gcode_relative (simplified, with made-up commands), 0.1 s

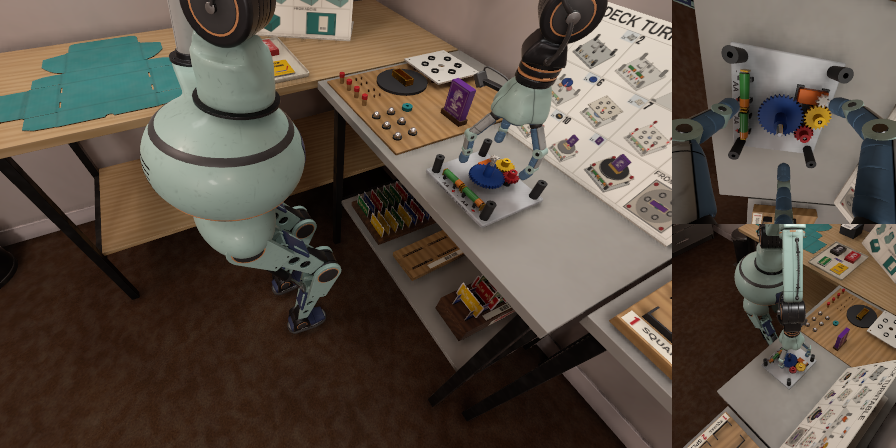R 360 -312 882, 0 1 -100, 93 -36 0, 111, tips 0 -64 146, 55 32 147, -55 32 147. Base. Camera -155 -623 1278, 30 57 -77, 89 -45 2

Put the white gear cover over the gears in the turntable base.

G91 G1 X8.5 Y17.5 Z7.8 A0.0 B0.0 C0.0 S111.9
